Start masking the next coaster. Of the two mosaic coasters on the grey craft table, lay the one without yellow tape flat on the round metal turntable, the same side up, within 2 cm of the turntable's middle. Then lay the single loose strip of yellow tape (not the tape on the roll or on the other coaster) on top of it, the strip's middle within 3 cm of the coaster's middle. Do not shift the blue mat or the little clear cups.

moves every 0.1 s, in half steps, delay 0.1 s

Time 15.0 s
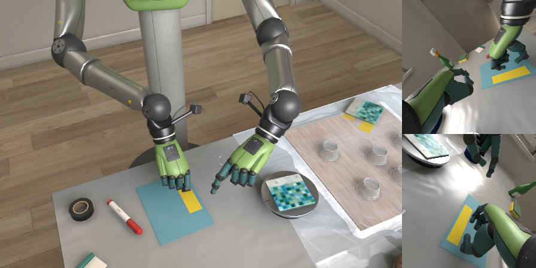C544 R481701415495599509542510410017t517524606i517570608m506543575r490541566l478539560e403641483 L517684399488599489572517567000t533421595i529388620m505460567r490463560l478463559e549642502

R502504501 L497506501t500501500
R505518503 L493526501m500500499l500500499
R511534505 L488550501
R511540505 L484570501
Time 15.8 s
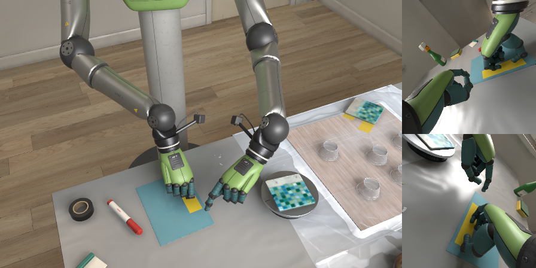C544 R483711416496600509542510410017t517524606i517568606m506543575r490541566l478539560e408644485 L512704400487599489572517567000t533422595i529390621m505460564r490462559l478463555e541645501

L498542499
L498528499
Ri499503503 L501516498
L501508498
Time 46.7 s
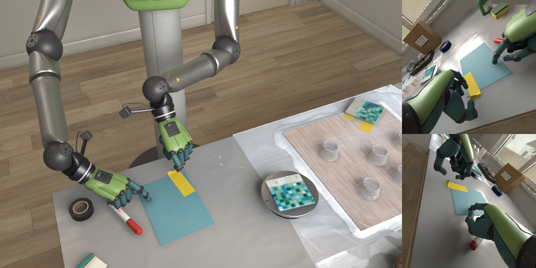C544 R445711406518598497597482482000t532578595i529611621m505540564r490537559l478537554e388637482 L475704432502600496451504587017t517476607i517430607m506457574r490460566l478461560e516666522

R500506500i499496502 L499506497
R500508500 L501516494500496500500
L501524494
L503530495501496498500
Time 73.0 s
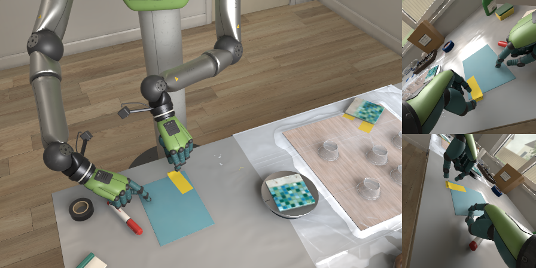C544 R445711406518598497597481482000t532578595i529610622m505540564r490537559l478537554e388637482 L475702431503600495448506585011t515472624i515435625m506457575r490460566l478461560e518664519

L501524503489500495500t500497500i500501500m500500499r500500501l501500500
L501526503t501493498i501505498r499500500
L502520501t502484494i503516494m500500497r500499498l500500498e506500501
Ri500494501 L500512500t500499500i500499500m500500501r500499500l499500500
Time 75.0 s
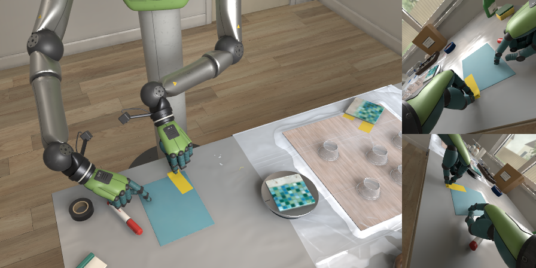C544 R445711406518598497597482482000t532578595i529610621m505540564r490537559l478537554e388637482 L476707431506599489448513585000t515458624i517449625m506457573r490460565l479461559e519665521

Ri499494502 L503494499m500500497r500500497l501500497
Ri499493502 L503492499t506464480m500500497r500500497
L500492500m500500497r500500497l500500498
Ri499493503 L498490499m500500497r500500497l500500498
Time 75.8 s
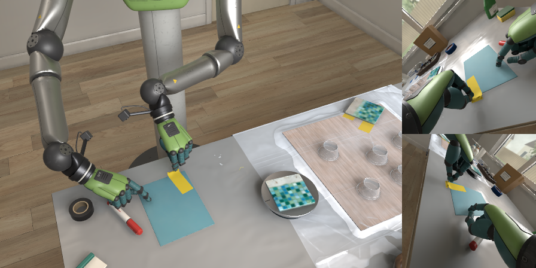C544 R445711406518598497597481482000t532578595i529610622m505540564r490537559l478537554e388637482 L476704431507599489448513585000t510455623i517451625m506456565r490459558l479460552e519665520

Lt508472485i506529483m500500497r499499498l500499498
Lt507481491i505521490r499499497
L500500500t507493497i502504498m500500499r500500498
L500496500t506503501i500493501m500501503r500501502l500501501
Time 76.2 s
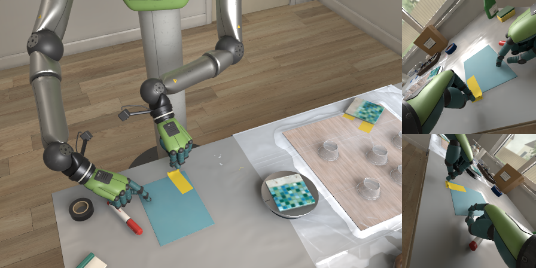C544 R445711406518598497597481482000t532578595i529610622m505540564r490537559l478537554e388637482 L476704431507599489448513585000t509447619i519463620m506455563r490458555l478459550e519665520

L500494500t505518505i499479504m500501504r500501507l501501504
Lt503524506i498472504m500501506r500501509l501502507
Ri499495501 Lt503524506i498473506m500500505
Lt504515504m500500506r500500504
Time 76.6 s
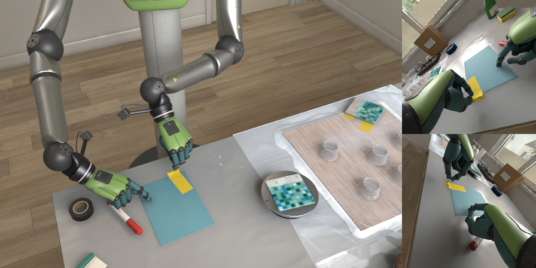C544 R445711406518598497597481482000t532578595i529610622m505540564r490537559l478537554e388637482 L476704431507599489448513585000t511465624i518442623m506457568r490460563l479461556e519665520

Lt502505501m500500505r500500502l500500502
Li499499500
Ri499494502 Lt501499499i499500500r500500501l500500502
Lt501495499i499500500
L498504499t501495499i499505500
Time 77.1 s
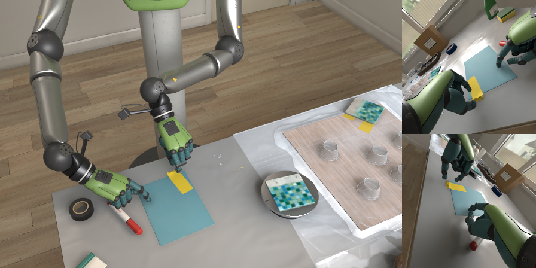C544 R445711406518598497597482482000t532578595i529610621m505540564r490537559l478537554e388637482 L476704431507599489448513585012t513473625i516433624m506457574r490460566l479461559e519665520

L498508499502500501500t501492499i499499500
L500508500t501498500i499497501
L500510500i500502501
Ri500493503 L500512500i500503501
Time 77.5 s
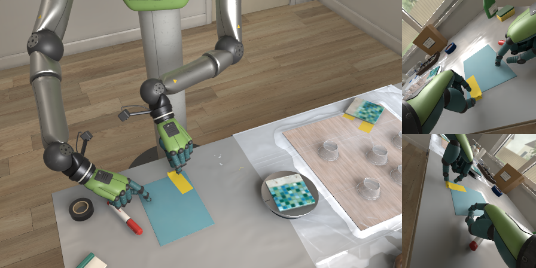C544 R445711406518598497597482482000t532578595i528610621m505540564r490537559l478537554e388637482 L476705431506599490448512585007t515466625i515432625m506457574r490460566l479461560e519665520

L500512500i500505500
Ri500494503 L500510500i500504500
L500508500
L500506500
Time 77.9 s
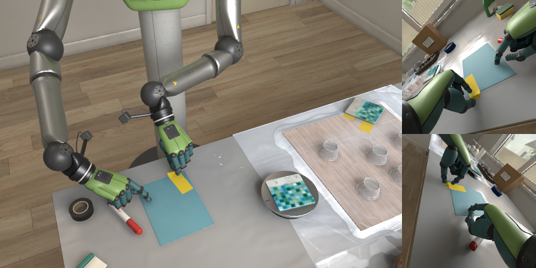C544 R445711406518598497597481482000t532578595i529610622m505540564r490537559l478537554e388637482 L476707431506599490448512585005t514467625i516438626m506457574r490460566l479461560e518665521

L501506498t501500500
hold
Ri499494501
L502506501502500501500
Ri499495501 L503502499507500504500t502500500
L501500498509500504500
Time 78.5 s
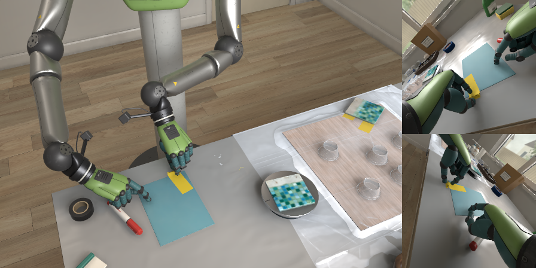C544 R445711406518598497597481482000t532578595i529609621m505540564r490537559l478537554e388637482 L476707431505599491448510585003t514466624i516439626m506457574r490460566l479461560e518665521

hold
hold
Lt499498500i500503500
Lt499494500i500506500
Li501506500
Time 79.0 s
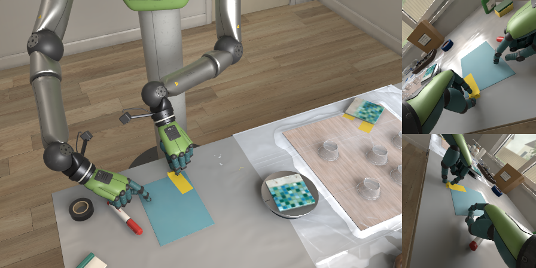C544 R445711406518598497597482482000t532578595i529610621m505540564r490537559l478537554e388637482 L476707431504600494448507585003t516467625i516440626m506457574r490460566l479461560e518665520

Lt500494500i501507500
Lt500494500
Lt500496499i500505499
Ri500495502 Lt501492497i502509497m500500498r500500498l500499498
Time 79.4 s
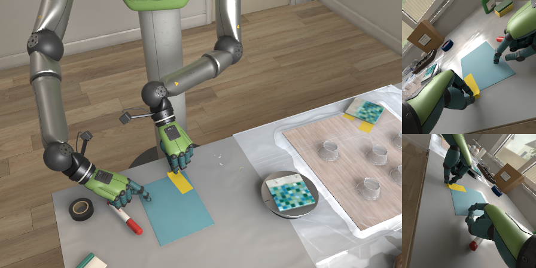C544 R445711406518598497597482482000t532578595i529610621m505540564r490537559l478537554e388637482 L476707431504600494448507585000t515460625i517447626m506457574r490460566l479461560e518665520

Lt501495498i501507498m500500497r500500497l501500497
Lt501494498i501507498m500500497r500500497l501500497
Lt501490497i501510497m500500497r500500497l501500497
Lm500500497r500500497
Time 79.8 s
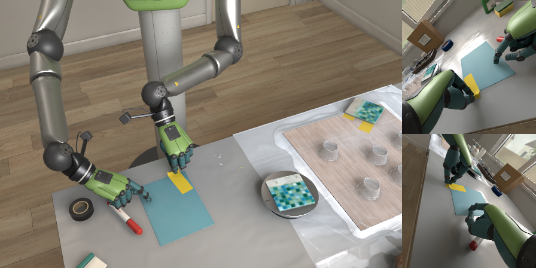C544 R445711406518598497597482482000t532578595i529610621m505540564r490537559l478537554e388637482 L476707431504600494448507585000t515459624i517448626m506457571r490460563l479461557e518665520

Lm500500497r500500497l500500498
Lm500500497r500500497l500500498
Lm500500497l500499498
Ri499494503 Lm500500497r500499497l500499498
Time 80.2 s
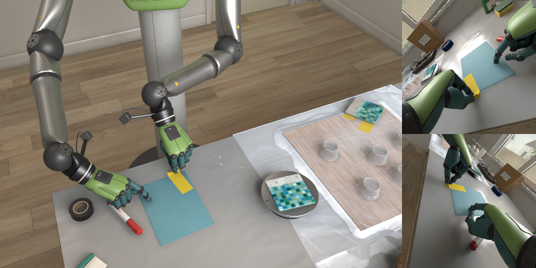C544 R445711406518598497597482482000t532578595i529610621m505540564r490537559l478537554e388637482 L476707431504600494448507585000t515459625i517449626m506456567r490460559l479461554e518665520

Lm500500497l500499498
Lm500499498
Lm500499498r499499499l500499499
Lm500499499
Ri499494502 Lr500498499
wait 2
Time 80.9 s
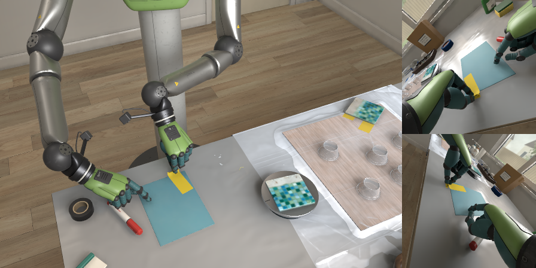C544 R445711406518598497597481482000t532578595i529610622m505540564r490537559l478537554e388637482 L476707431504600494448507585000t515459625i517449626m506455563r490457556l478459551e518665520

hold
Ri499494501
hold
Ri500496501
hold
hold
hold
hold
hold
hold
hold
Ri499494502
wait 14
Ri500494503
hold
hold
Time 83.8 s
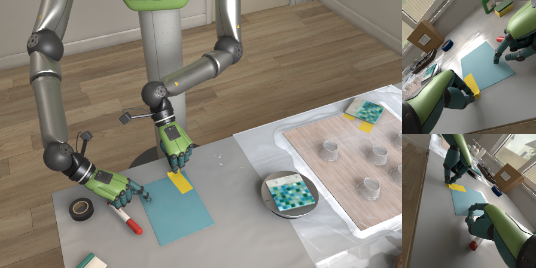C544 R445711406518598497597482482000t532578595i529610621m505540564r490537559l478537554e388637482 L476707431504600494448507585000t515459625i517449626m506455563r490457556l478459551e518665520

L500498500
Ri499494502 L501496498
L501494498
L501492498
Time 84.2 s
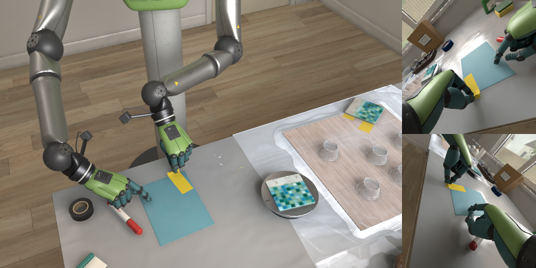C544 R445711406518598497597481482000t532578595i529610622m505540564r490537559l478537554e388637482 L476707431504600494448507585000t515459625i517449626m506455563r490457556l478459551e518665520

L500492500
Ri499495501 L500492500
L500492500t501494498i501506498
Ri499496501 L501492498t501496498i501504498m500500502r500500502l500500501
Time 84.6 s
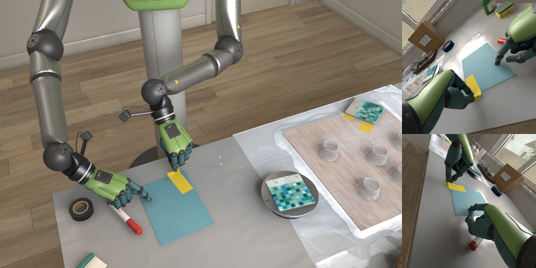C544 R445711406518598497597481482000t532578595i529610622m505540564r490537559l478537554e388637482 L476705431504600494448507585000t515459625i517449626m506455563r490457556l478459551e518665520

L501494498m500501504r500501503l501501502
L501494498l501501503
L500496500i501504499r500501502
L500498500m500500501
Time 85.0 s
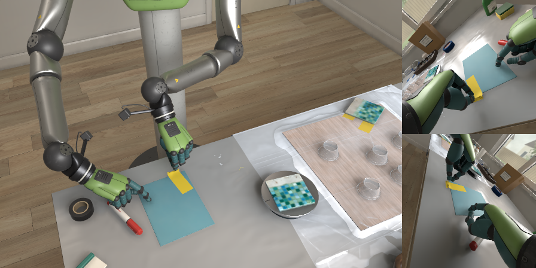C544 R445711406518598497597482482000t532578595i529610621m505540564r490537559l478537554e388637482 L476703431504600494448507585000t515459624i517448625m506456566r490458559l479460553e518664519

Lt500496499m500500501l500500501
Lm500500501
L501500498
Ri500495502 L504500491
L510500480
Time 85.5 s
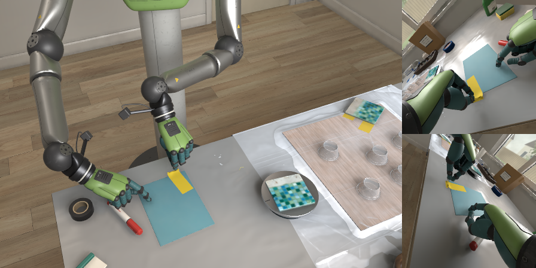C544 R445711406518598497597482482000t532578595i529610621m505540564r490537559l478537554e388637482 L476703431504600494448507585000t515459624i517448626m506456568r490459560l479460555e518664519

L514500471r499500501
L518498464
L519500462e505484476
L518502464t500497499e505484476
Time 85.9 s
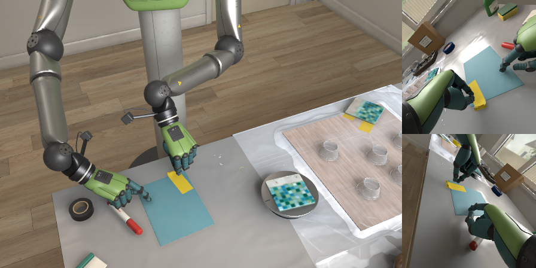C544 R445711406518598497597482482000t532578595i529610621m505540564r490537559l478537554e388637482 L479703425504600494448507585000t515459624i517448626m506456568r490459561l479460555e518662516

L514514471
L510522480
L504522491
Ri499494502 L502516496t500496498i500503499
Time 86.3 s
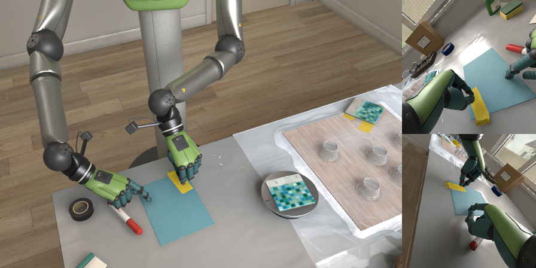C544 R445711406518598497597482482000t532578595i529610621m505540564r490537559l478537554e388637482 L482706419504600494448507585000t515460624i517448626m506456568r490459561l478460555e519660512

L499508502
L498504504t501494498i501506498
L497504505t501492498i501509497m500500499r500499498l500500499
L497504505t501492498m500500497r500499497l500499498
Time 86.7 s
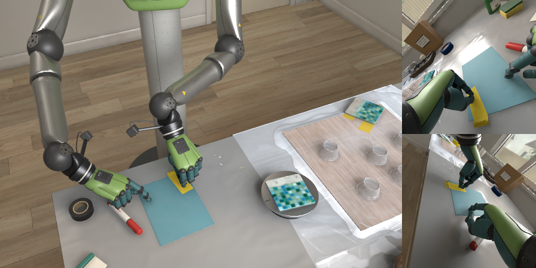C544 R445711406518598497597482482000t532578595i529610621m505540564r490537559l478537554e388637482 L482707419504600494448507585000t514459623i517448626m506456568r490459561l478460555e518660513

L497502505
Lm500500497r500499497l500499498
L498504504t502493498i502510497m500499498l500499498
L498504504t502492498i502511496
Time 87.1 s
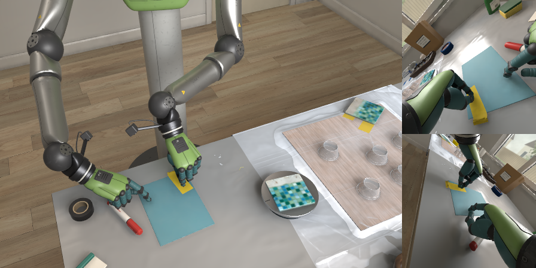C544 R445711406518598497597481482000t532578595i529610621m505540564r490537559l478537554e388637482 L481707420504600494448507585000t514457624i516448626m506456565r490458558l478459553e518660513

L498504504m500499499
L498504504
L497504505
Lt501498499i501506498m500500501l501501500
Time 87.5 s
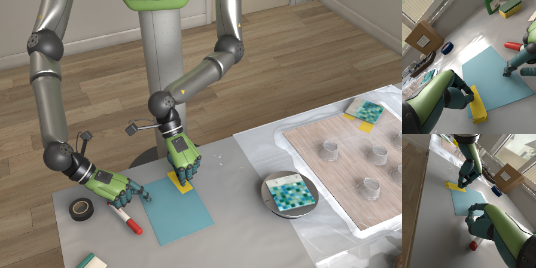C544 R445711406518598497597482482000t532578595i529610621m505540564r490537559l478537554e388637482 L481707420504600494448507585000t514456624i517447626m506455563r490457556l478458551e518661514

L498504504t501499499m500501503r500501502l501501502
L496504503i501506498m500501503r500501503l501501502
L496504504t501494498i501510497
Li501511496m500500499r500499500
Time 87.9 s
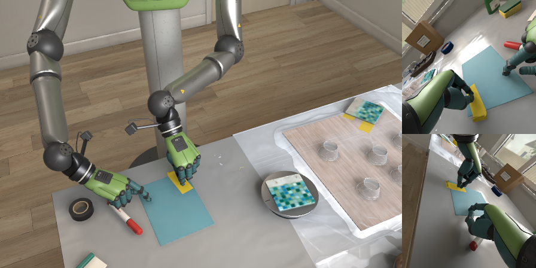C544 R445711406518598497597482482000t532578595i529610621m505540564r490537559l478537554e388637482 L481707421504600494448507585000t514457623i517447626m506456565r490458558l478459553e518661514

L498502504r500499498l500500499
Ri500495502 L498502504t502494498i502511496m500499498l500499498
Lt502493498i502511496m500499498r500500498
hold
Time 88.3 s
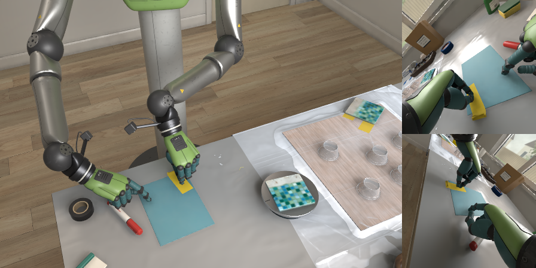C544 R445711406518598497597482482000t532578595i529610621m505540564r490537559l478537554e388637482 L480707421504600494448507585000t514457623i516447626m506455564r490457557l478459552e518661514

Lr500499499
Lt502493498
Lt502489497i502515495
L501490498505500503500t504478490i505526488m500501502r500501501l501501501
L503476495510498507500t503485494i504519492m500500499r500500499l500500499
L512470481515498510500t502495497i502508497m500499497r499499498l500499498
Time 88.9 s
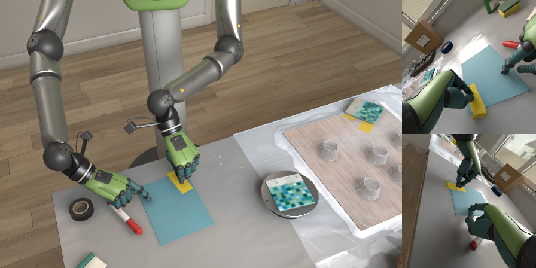C544 R445711406518598497597482482000t532578595i529610621m505540564r490537559l478537554e388637482 L480707422503600496448505585000t514456624i516448626m506455563r490457556l478458551e518661514

L517474475519498512500t502499499i501504499m500500499r500499499l500500499
L513484482512498508500m500501503r500501502l501501502
L503494495t501498499m500501505r500502504l501501503
Ri499495502 Ll501501503
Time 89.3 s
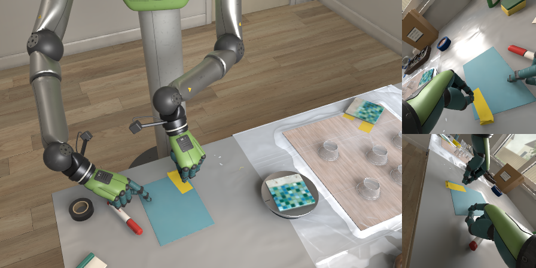C544 R445711406518598497597481482000t532578595i529610621m505540564r490537559l478537554e388637482 L483701418496600506447492584000t514458624i517448626m506455563r490457556l478459551e518657509

Lm500500503r500501502
Li501503499l501500501
Ri499494501 Lt501503500i500494501r500500501
Lt501516502i498477503m500501502r500500502l500500501
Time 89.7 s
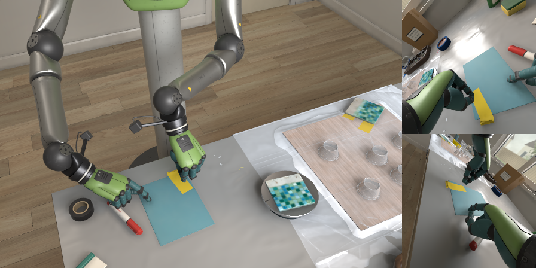C544 R445711406518598497597481482000t532578595i529610622m505540564r490537559l478537554e388637482 L483701418496600506446493584000t514460624i517449626m506456568r490459559l479459554e518657509

Lt499536502i498456501m500501504l500500502
Ri499494502 L500500500502500501500t501544500i499455498m500500505r500500502
Ri499493502 Lt501534497i500464494m500500505r500500502l500500502
Lt501518497i500480495r500500502
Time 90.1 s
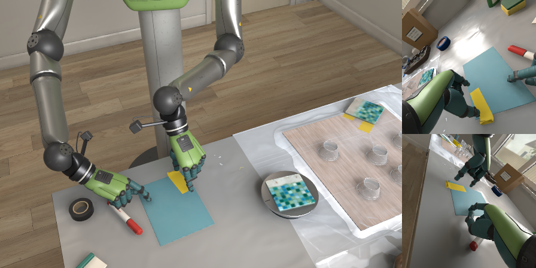C544 R445711406518598497597482482000t532578595i529610621m505540564r490537559l478537554e388637482 L483701418495600507447492584052t514500626i516408628m506456572r490459562l479459556e518657509

Ri499493503 Lt500509498r500500502l500500502
Ri499493503 Lr500500502
Lr500500502
Ri499494502 Li500498499l500501501
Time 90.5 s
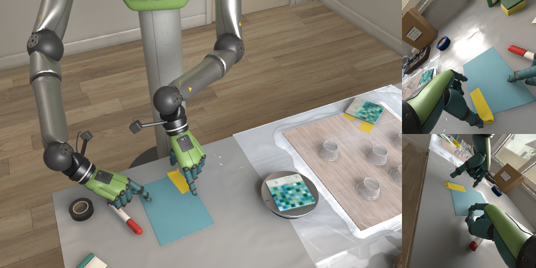C544 R445711406518598497597482482000t532578595i528609621m505540564r490537559l478537554e388637482 L483701418495600507447492584071t515513623i516395624m506457574r490459565l478459558e518657509

Lt500495501i499501500r500501501l501502502
Lt500488502i499506501r500501501
Ri500495502 Lt500485501i499510501
Lt500487497i500509500
Lt500489491
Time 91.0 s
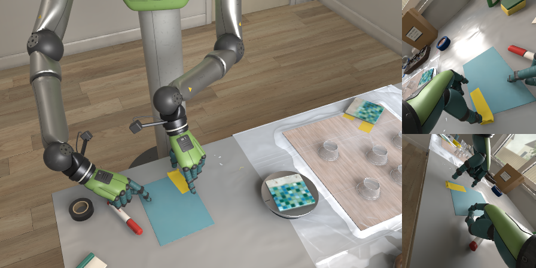C544 R445711406518598497597482482000t532578595i529610621m505540564r490537559l478537554e388637482 L483701418495600507447492584055t515501625i515406627m506457574r490460566l479461560e518657509

Lt500488483i500501497
Lt501491486i500505490
Lt501490491i501511483
Lt501489497i501510484
